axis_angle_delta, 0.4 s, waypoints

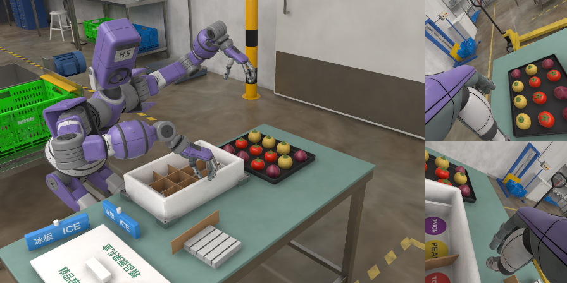R 580 -122 134, 10 5 -99, 85 51 11, 14, tips 15 32 124, 21 61 125, 4 61 125, -13 62 121. L 480 392 302, 0 0 -100, -100 0 0, 96, tips 15 12 123, 21 -106 124, 4 -106 125, -13 -107 122. Base. Camera 1194 -1212 905, -42 79 -46, 89 45 -4

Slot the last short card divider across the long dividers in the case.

right position: 3.7 -9.1 -2.4; rotation: 0.00 -0.05 -1.00 26.0; gripper: 1.4; thumb: 0.0 0.0 0.0; index: 0.0 0.0 0.0; middle: 0.0 0.0 0.0; ring: 0.0 0.0 0.0
left position: 0.0 0.0 0.0
base: 0.0 0.0 0.0
